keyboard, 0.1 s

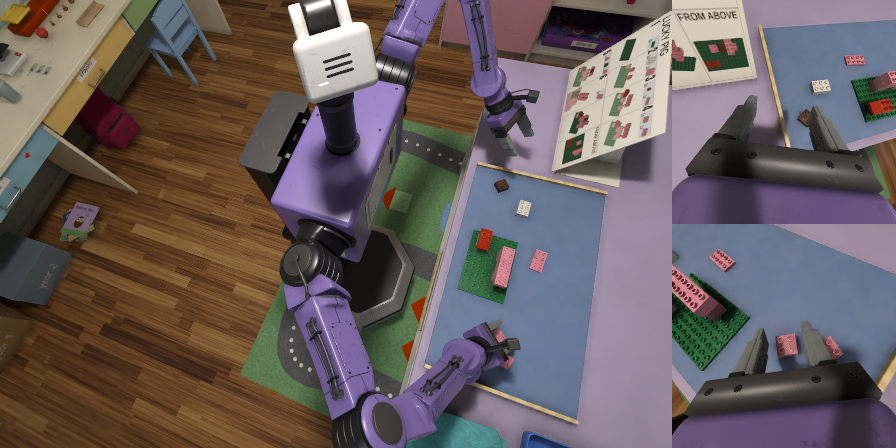R 306 1017 76, 66 68 31, 43 0 -90, 48. L 415 931 598, 53 71 -47, -66 0 -75, 72. Base. Camera 1077, -12 92 37, 99 13 0

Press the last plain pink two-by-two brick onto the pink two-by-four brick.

-
